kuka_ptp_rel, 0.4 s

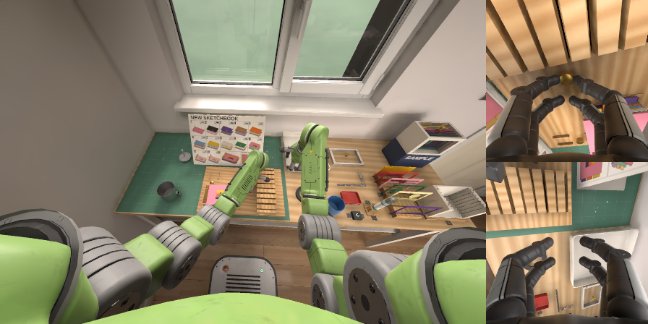R joints 4 -6 56 64 140 124 134, 574 -216 188, 25 4 -97, 97 -1 25, 39, tips 19 -28 147, 18 28 147, -18 28 147, -18 -28 147. L joints -29 24 4 66 133 118 154, 515 -8 34, 4 13 -99, -96 27 0, 17, tips 18 16 146, 18 -18 146, -18 -11 144, -18 11 144. Torso joints 778. Base. Head 2 55. Camera 106 2 834, 58 2 -82, 4 -100 0

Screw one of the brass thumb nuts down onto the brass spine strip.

L: PTP_REL {A1 0.00, A2 -1.41, A3 2.57, A4 2.49, A5 -3.25, A6 5.52, A7 -3.69}
L: GRIP(1.5)
L: SET_thumb({thumb_x 0.0, thumb_y -4.3, thumb_z -1.1})
L: SET_index({index_x 0.0, index_y 4.6, index_z -2.4})
L: SET_middle({middle_x 0.0, middle_y 3.1, middle_z -1.2})
L: SET_ring({ring_x 0.0, ring_y -5.5, ring_z -1.7})
